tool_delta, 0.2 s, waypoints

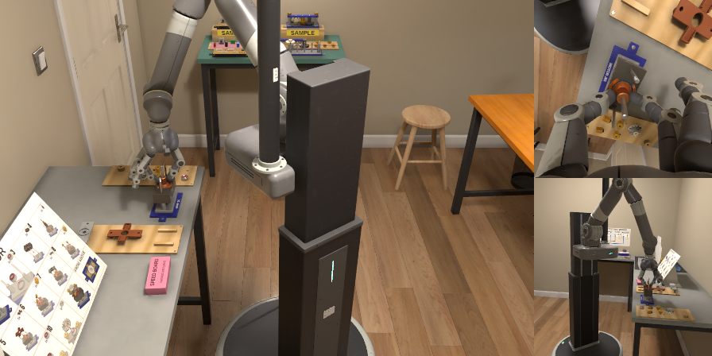R -348 923 1461, -5 100 -2, -94 -6 -33, 22, tips 0 -24 175, 30 94 176, 0 21 178, -30 98 175. Base. Camera 1863, 0 54 84, 100 1 0

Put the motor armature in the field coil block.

R504505479500500509522t500486500i500518491m500515500r500514492 B500500500
